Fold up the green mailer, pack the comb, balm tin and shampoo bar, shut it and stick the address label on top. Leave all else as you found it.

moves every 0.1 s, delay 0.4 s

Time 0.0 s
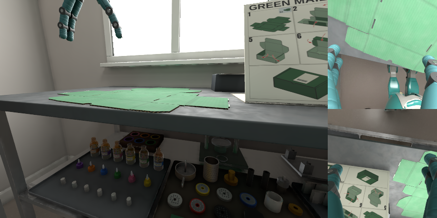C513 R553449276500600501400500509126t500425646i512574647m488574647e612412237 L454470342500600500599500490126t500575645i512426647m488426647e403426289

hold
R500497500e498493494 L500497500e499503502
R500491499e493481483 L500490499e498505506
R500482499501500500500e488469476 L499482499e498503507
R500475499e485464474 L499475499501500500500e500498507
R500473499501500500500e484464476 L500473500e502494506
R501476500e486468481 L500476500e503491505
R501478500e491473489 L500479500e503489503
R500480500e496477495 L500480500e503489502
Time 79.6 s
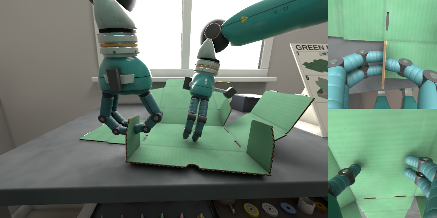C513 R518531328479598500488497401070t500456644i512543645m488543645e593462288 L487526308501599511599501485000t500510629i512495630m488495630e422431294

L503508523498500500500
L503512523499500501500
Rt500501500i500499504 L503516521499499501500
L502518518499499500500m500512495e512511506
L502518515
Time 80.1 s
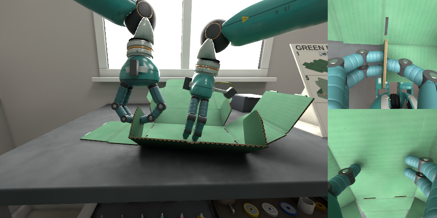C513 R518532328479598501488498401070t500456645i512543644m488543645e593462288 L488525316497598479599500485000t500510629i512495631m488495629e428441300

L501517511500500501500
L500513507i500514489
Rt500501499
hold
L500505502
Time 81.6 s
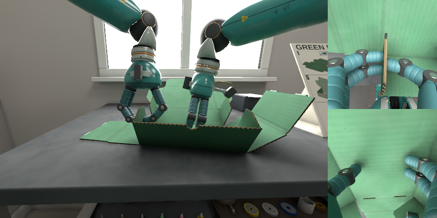C513 R518531328479598500488497401069t500457644i512543645m488543645e593462288 L489526319497598480599500485000t500510629i512495630m488495632e428440299

L495481499500499500500t500504499i500495500m500496499
L490466498501495499500t500512501i500486500m500486499
L487472500502485496500t500518501i500482500m500483499e474483485
Rt500498500i500501503 L486487504502476493500t500513500i500483500m500483499e470490485
L487499507501472491500t500507500e468498486
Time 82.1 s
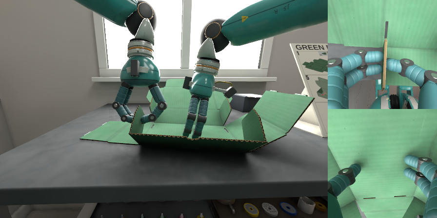C513 R518531328479598500488497401069t500457644i512543645m488543645e593462288 L488523316497598480599500485004t500513629i512492631m488492632e426437298

L489506508500471491500t500502500e471503488
L490510508498471491500m500498500e473506489
L490510508497471490500e473507488
L490510508496471489500e474507487
L491511508495472489500e476510488
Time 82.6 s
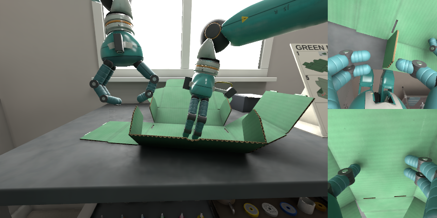C513 R518531328479598500488497401070t500456644i512543645m488543645e593462288 L482514316515598486597489522039t500529629i512473630m488473630e410433290

Rt500499500 L491511509493473489500e478511489
L491511509492473488500
Ri500501502 L492510508491474487500
L492511508490475487500
L492510509488476487500
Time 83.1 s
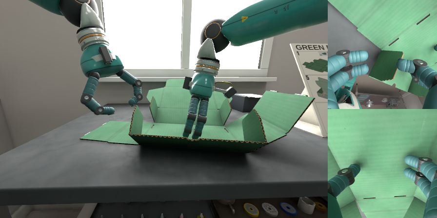C513 R518531328479598500488497401071t500455644i512543645m488543645e593462288 L477519320539592493567476570040t500529630i512472630m488472630e397437284

Ri500501503 L492510509487476486500
L492510508486477486500
L492510508486480486500
Rt500500501 L495507506491488491500
hold
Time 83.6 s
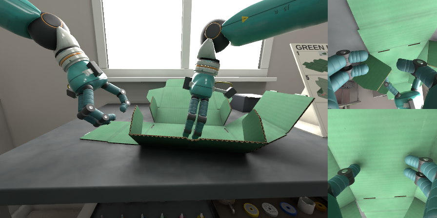C513 R518531328479598500488498401071t500455644i512543644m488543645e593462288 L473524324562579501520483596040t500529630i512472630m488472630e387446278

L501501501
Ri500501504 L501501501500500500500
Rt500500499
hold
Lt500509505i500491506m500490506
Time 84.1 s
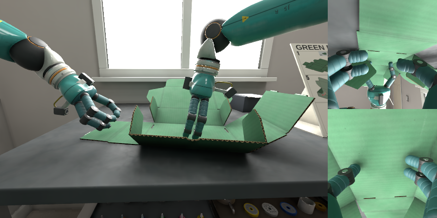C513 R518531328479598501488498401071t500456644i512544645m488543645e593462288 L471526327572569506495497600040t500529630i512472630m488472630e383451276

Ri500500504 Lt500533510i500466512m500466512
Lt500558503i500441505m500441505
Lt500559493i500437493m500438493
Rt500501501 Lt500542488i500458488m500458488
hold
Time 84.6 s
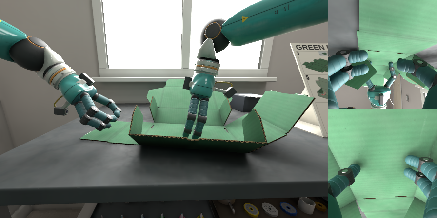C513 R518531328479598500488497401071t500456644i512544645m488543645e593462288 L471526327572569506495497600048t500533632i512468634m488468634e383451276

Lt500510494i500492494m500491494
hold
L501502501
Rt500501500 L509507498500499500500
L517513496500497500500i500497498
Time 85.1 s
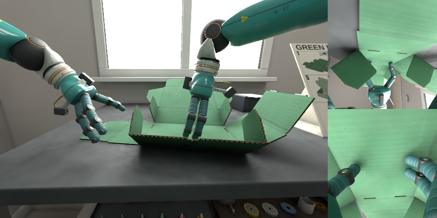C513 R518531328479598500488497401070t500456644i512543645m488543645e593462288 L471526327572569506495497600126t500598628i512402631m488402631e383451276

L520515495499496500500
L521513495499496500500
L523510497500496501500
Ri500500503 L524506501500497501500
L518503509498500500500
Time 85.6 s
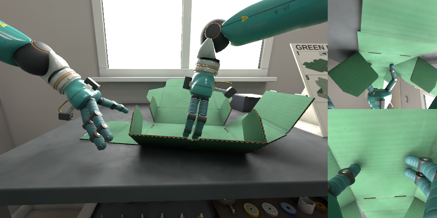C513 R518531328479598500488497401070t500456644i512543645m488543645e593462288 L477530325572569508491498600126t500602626i512398629m488399629e386452279

L510502518496502500500
L507502522494502500500
L507502521492502499500
L508503518492503499500
L509504514494505499500
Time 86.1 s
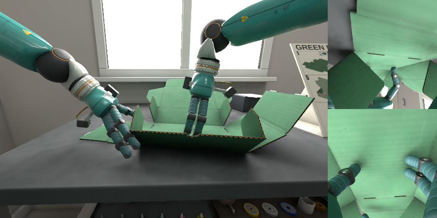C513 R518531328479598500488497401070t500456644i512543645m488543645e593462288 L487533327572570507489500599126t500602626i512397628m488398629e394452287

Rt500502499 L511504510496508499500
L513503507498510499500
L515502504500511499500m500501501e518507511
Rt500499500 L515501502501510499500t500496504i500505504e517505510
L512498501500506499500t500488510i500514509e511502506
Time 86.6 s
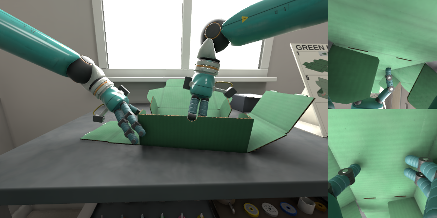C513 R518531328479598500488497401070t500456644i512543645m488543645e593462288 L491534333573568491501512599126t500602626i512397628m488397628e401460293

Rt500498501 L510495499500503500500i500513508e506498503
L510492497500502499500i500511507e504496502
Rt500498501 L511489496499503499500t500492507i500509506
Ri500501503 L512487495498502499500t500496503i500503502m500503503
L513486494t500493504i500504502m500505504
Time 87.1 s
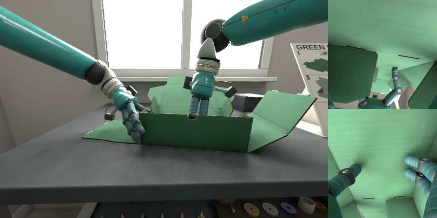C513 R519531328480598499488497401069t500457644i512543645m488543645e593462287 L495534334572567480515512598126t500600628i512408635m488396627e407462296

L513485494499500499500t500490506i500506502m500507506
Rt500499500 L513484495500499498500m500508506
L512487495501497499500
Rt500499500i500502503 L509492496502496500500m500504503
L509492496502497500500
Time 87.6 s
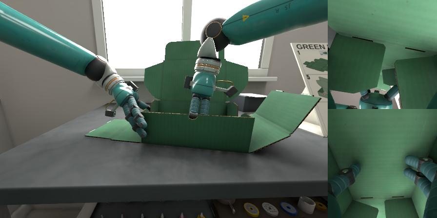C513 R519531328480598500488498401070t500456644i512543645m488543645e593461287 L497529332573565479515515598126t500598629i512416640m488397628e406460296

L508493496502498500500i500505503m500501501
Ri500502504 L508493497
Lt500492505i500504502
Ri500502504
hold
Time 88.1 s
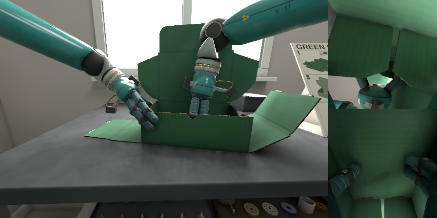C513 R519531328480598500489498401070t500456644i512543645m488543645e593461287 L499526331576564486507514599126t500596631i512415639m488404633e404458294

hold
L504499499
R499514500i500503504 L501503500
R500497500503502501500 L500503500
R502477500503503501500
R504458500i500502501 Lt500495504i500506504
R506451498503499501500i500498498e509472491
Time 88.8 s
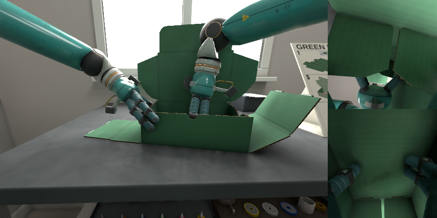C513 R519531328480598500489498401070t500456644i512543645m488543645e593461288 L499526331576563486507513599126t500595631i512415638m488404634e404458294

R510453496503495501500i500497497 L500502499500500500500
R515456494504491500500t500501500 L500502500
R524463491507485501500 Lt500494504i500508504m500501501
R531468489510480502500
R538475488512477502500
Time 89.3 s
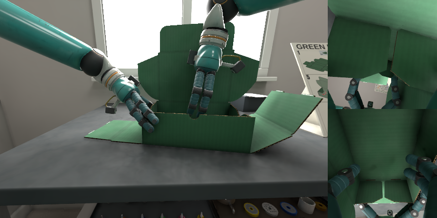C513 R521512327479598504490502401071t500455644i512543647m488543645e597451283 L499527331576564487507512599126t500594633i512414639m488404634e404458294

R540479487514476501500
R541480487515475500500
R542482487516475500500t500503496i500496494m500496494
R546493488517477500500t500508491i500488485m500488485
R550504489518480501500t500511486m500488486
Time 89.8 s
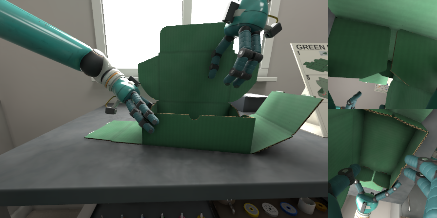C513 R539495321473595515526522406070t500456644i512543646m488543645e616446268 L499527331576564487507512599126t500593633i512415639m488404634e404458294

R551509489519481501500t500510489i500492491m500496493 Lt500495503m500502501
R552509490520481500500t500506498i500501502m500501502
R551509490520481499500t500494505i500499499m500499499
R549511490520482498500t500496501m500497498
R541522493520487497500t500500496
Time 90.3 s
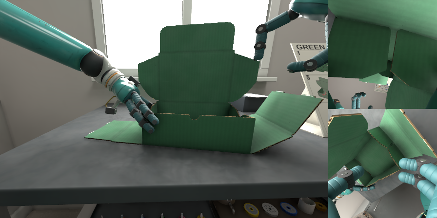C513 R564492315462586533559550437047t500467632i512530632m488531632e635448238 L499527331576564487507512599126t500593633i512415639m488405634e403458294

R531534496519491496500t500505495i500499499 Lt500496503i500508504
R519545498516495495500i500496499m500496499
R508549500513499496500t500500499i500499500m500499500
R497544502509501497500t500501500i500497499m500497499
R488535503506501498500t500501499i500502500m500501500
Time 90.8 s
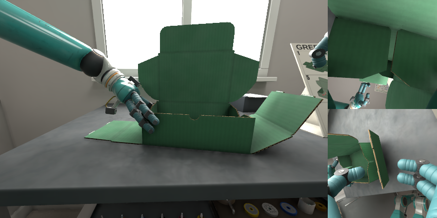C513 R587502312452572551573565477045t500467631i512529631m488529631e638444212 L499527331576564486507512599126t500593632i512415639m488406635e404458294

R485527504504500499500
R490516502
hold
hold
hold
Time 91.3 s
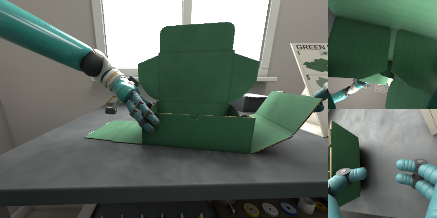C513 R585523313455564562575564488042t500469629i512528630m488528630e639448217 L499527331576564486507512599126t500594632i512416639m488406635e404458294

hold
hold
R500499500
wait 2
R499500500
R489499501
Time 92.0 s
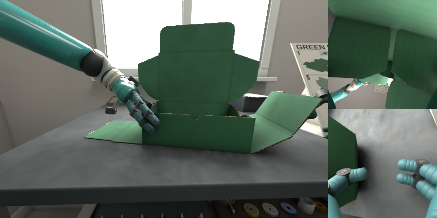C513 R584524313455564562575564488042t500470629i512529630m488528630e639449218 L499527331576564486507512599126t500594632i512416639m488406635e404458294

R478497503
R473491504
R472483505
R471480506 Lt500496503i500508505
R470482506
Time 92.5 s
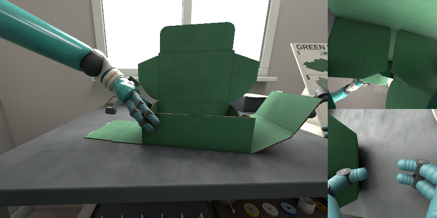C513 R580523313455564562576564488042t500470629i512529630m488528630e639450220 L499527331576564486507512599126t500594632i512416639m488406635e404458294

R468486506
R467490507
R466495507500500501500t500500501
R467499506
R470502505e493514529
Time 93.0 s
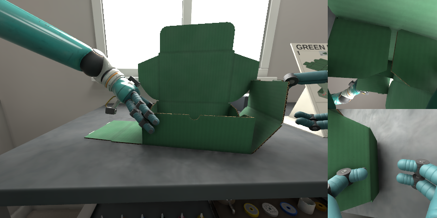C513 R565515316456565562576564488042t500470629i512529630m488528630e639453228 L499527331576564486508512599126t500594632i512415639m488406635e404458294

R474504505e491512527
R479508504
R485511503t500500501i500499500m500499500
R489511502499500494500t500502500i500498500m500497500
R491509501497500487500t500504499m500495500
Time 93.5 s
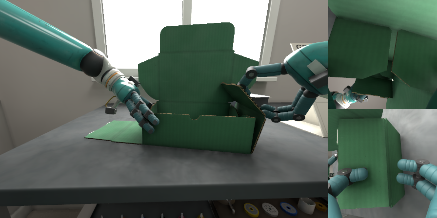C513 R548513319455564562575565488041t500471629i512529630m488528630e635461243 L499527331575564486508512599126t500595632i512415639m488406635e404458294

R491510501496500485500
R492512500497500487500
R494513500498500489500
R495513500498499491500
R497512500498500492500m500493499
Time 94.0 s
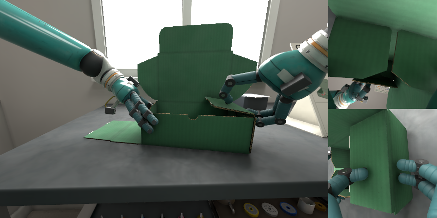C513 R542517320464571561583554486041t500472629i512528630m488532630e630465254 L498527331575564486508512599126t500595632i512415639m488406635e403458294

R498512500498500493500t500500501
R499510500498500493500
R499509500498500493500i500499499
R500509499498500493500t500501500m500494499e491499511
R501508499498500493500t500502499i500498499
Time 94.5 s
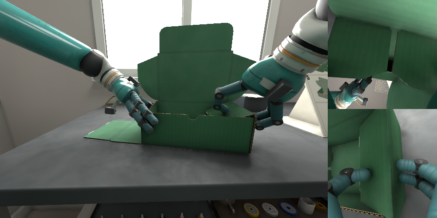C513 R542522320479578559592536485039t500474628i512527630m488532630e625468262 L498527331576564486508512599126t500595632i512414639m488406635e403458294

R501507500498500493500t500503499i500498500m500494499
R502507499498500493500t500503499i500497500
R502506499498500494500t500504500m500495500
R502505499499500494500t500504499i500497499m500495499
R502505499499500494500t500504499i500496499m500495499
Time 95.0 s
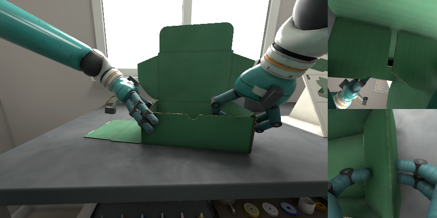C513 R542524320490581557596523485036t500474628i512526629m488528630e620467268 L498527331576564486508512599126t500595632i512414639m488406635e403458294

R503505499498500494500t500504499i500496499m500494499
R503504499498500495500t500505499i500495499m500494499
R502503499499500495500t500505499i500495499m500494499
R502503499499500495500t500506499i500495499m500494499
R502503500498500496500t500506498i500495499m500494499
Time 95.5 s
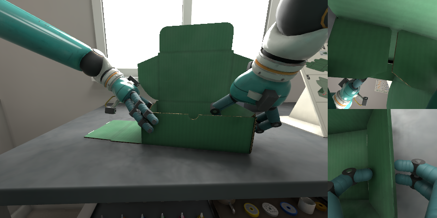C513 R543526319499583556598512484029t500478627i512523629m488524629e617467272 L498527331576564486508512599126t500595632i512414639m488406635e403458294

R502504500498500496500t500507498i500494499m500493499 Lt500496503
R503504500499500497500t500508497i500493498
R502503499499500498500t500508497i500493498m500493498
Rt500509497i500492498m500492498
Rt500510496i500492497m500492498
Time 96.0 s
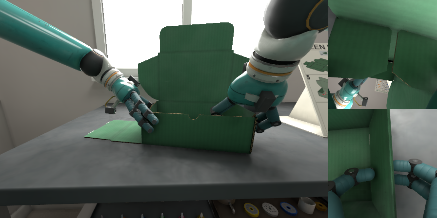C513 R544527319506584554599503484022t500481628i512520629m488520629e614467274 L499527331576564486508512599126t500595632i512414639m488406635e404458294

Rt500510495i500491496m500491497
Rt500511495i500490496m500490497
hold
R501503500t500512494i500489496m500490496
hold
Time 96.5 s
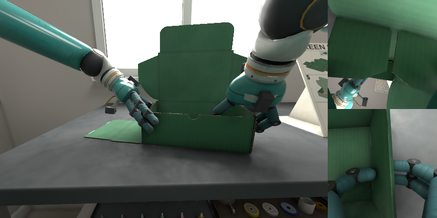C513 R544527319508584554599501484019t500482628i512518629m488519629e613467275 L499527331576564486508512599126t500596631i512414639m488406635e404458294

Rt500513493m500489496
Lt500496503i500508504
Rt500514492i500488495m500488495 Lt500498501i500503502
Lt500501500i500499500m500499500
Lt500502499i500498499m500498499
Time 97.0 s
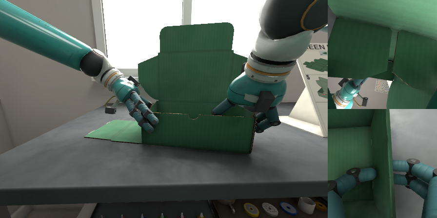C513 R545527319508584554599501484018t500483629i512518629m488518629e614467274 L498527331576564486508512599126t500596631i512414639m488406635e404458294

Lt500503497i500498498m500496498
Lt500503496i500497497
Lt500504495i500487491m500497497
Li500484490m500497497
Rt500515490i500487494m500487495 Lt500502499i500489493m500496496
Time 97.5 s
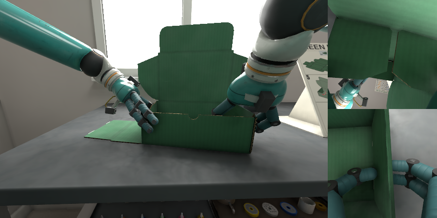C513 R545527319508584554599501484016t500484629i512517629m488517629e614467274 L499527331576564486508512599126t500598630i512411638m488404634e404458294

Lm500497497
Li500501501
R501502500500500499500
hold
hold
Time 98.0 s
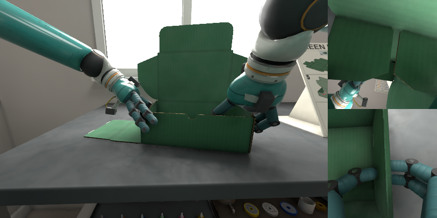C513 R545527319508584554599501484014t500485629i512515629m488515629e613467274 L499527331576564486507512599126t500602626i512397628m488399629e404458294

hold
L486497503503501499500
L467493506508502497500
Rt500516489i500489495m500490496 L457489504509499498500
L457485498506495500500
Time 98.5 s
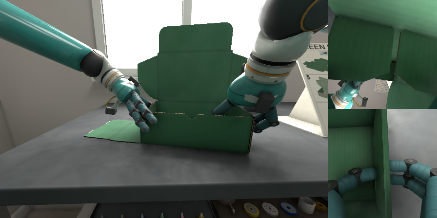C513 R545527319508584554599500484013t500485629i512515628m488515629e613467275 L499527331576564486507512599126t500602626i512397629m488399630e404458294

L466477491504492502500
L477470485501490504500
L491464481500491504500
L503462479500494504500e492471479
L513468481501499508500
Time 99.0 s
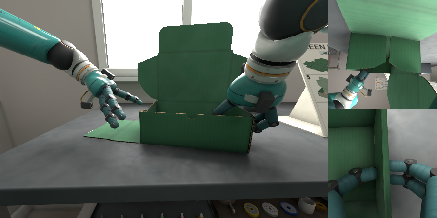C513 R545527319508584554599500484012t500485629i512514628m488514629e613467274 L479519331577564499502500600126t500602626i512397629m488399630e388453281

L519477485502505513500
Rt500514490i500490496m500491497 L521484487503509517500
Rt500515489i500489495m500490497 L521484488504510518500
L521484488504509517500
Rt500517488i500488495m500489496 L521485487502509517500
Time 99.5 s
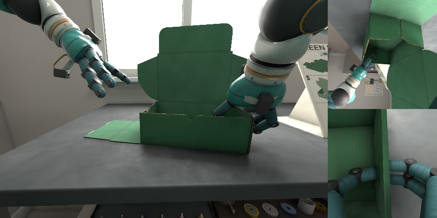C513 R545528319508584554599500484012t500485629i512514629m488514629e613467275 L481503321567574505495497600126t500602626i512397629m488399630e386438273

L515489491501507512500
L507495497
hold
hold
hold
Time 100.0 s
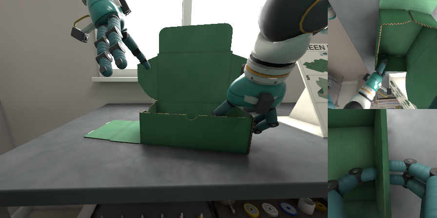C513 R545528319508584554599500484011t500485629i512514629m488514629e613467275 L491495314543590501514493599126t500602626i512397629m488399630e401425280

hold
hold
L500500499
hold
L501500500
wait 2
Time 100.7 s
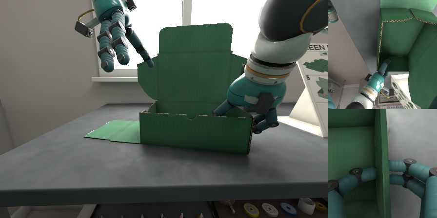C513 R545527319509584554599500484011t500486629i512514629m488514629e613467274 L491495314543590500514493599126t500602626i512397629m488399630e402425280

Lt500498502i500502501m500500501
Lt500477517i500511509m500509508
Lt500445529i500548526m500547525
Lt500413525i500575527m500575527
Lt500395502i500575519m500575519
Lt500406480i500559505m500558505
Lt500438476
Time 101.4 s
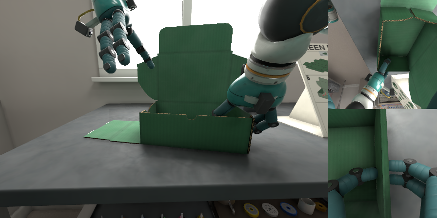C513 R545527319509584554599500484011t500486629i512514629m488514629e613467274 L491495314543590501514493599126t500583641i512408638m488409638e402425280

Lt500468480
Lt500481487i500508499m500505499
Rt500517486m500490497 L505501503500500499500t500483488
L522505510499499493500t500484488m500506500e512503510
L538508517499498488500i500509499
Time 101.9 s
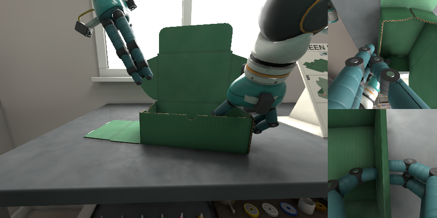C513 R545527319509584554599500484011t500486629i512514629m488514629e613467274 L491495314543590501514493599000t500479644i512477658m488478657e402425280

L544508521499498486500t500484487i500509499
L544508521499498486500m500509499
L543509521498498486500t500483485m500511499
L544509521498498485500t500483486i500508499
L544509521498498485500m500509499
